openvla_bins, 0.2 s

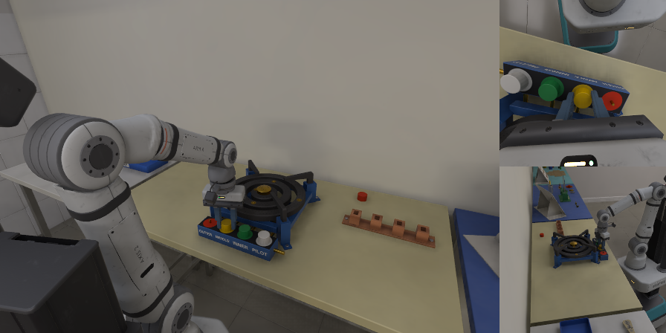R -67 168 819, 4 90 43, -99 -4 17, 31. Base. Camera 560, -4 -90 -43

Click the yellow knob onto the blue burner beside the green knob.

128 128 128 128 128 128 98 128 128 128
